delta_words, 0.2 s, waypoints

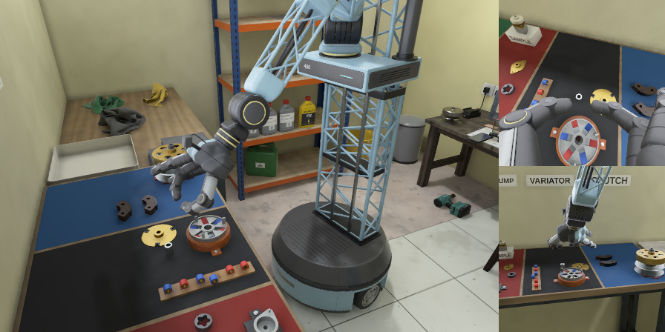R -179 479 705, -61 71 -35, -53 -5 85, 29, tips 0 -28 158, 30 125 156, 0 25 160, -30 125 156. Camera 616, -1 47 88, 100 2 0

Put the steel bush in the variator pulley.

R left 29 down 27 near 19 tipaway 3 tipright 5 open 1t500500499i500501499m500500500r500501499
